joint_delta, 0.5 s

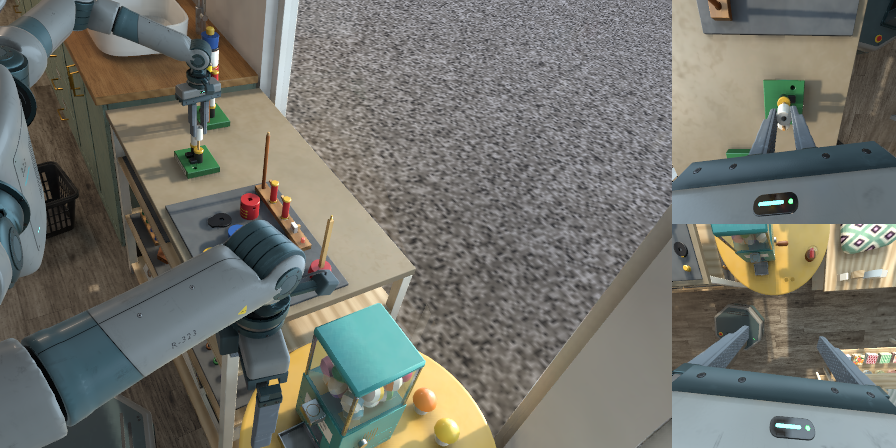R joints 3 116 7 117 118 -87 27, 408 -495 483, 0 0 -100, 0 -100 0, 128. L joints 82 77 -103 88 89 -70 -57, 515 616 147, -1 0 -100, -93 -36 0, 25. Torso joints 895. Base. Camera 284 -872 1168, 35 66 -67, 93 -33 16

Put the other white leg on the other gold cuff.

R500500500501499501500500 L476478463473504561497475 B500500500
